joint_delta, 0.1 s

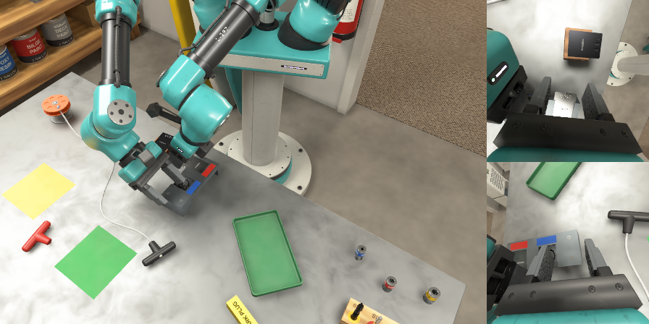R joints -3 58 62 35 50 -86, 804 -99 53, 22 72 -66, 93 -37 -9, 54. L joints -24 61 66 9 59 -91, 697 -96 59, -16 -41 -90, -93 36 0, 54. Camera 1279 156 765, -63 -12 -77, -18 98 0

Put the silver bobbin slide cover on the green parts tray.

R500500500500500500482 L502504502500494497500
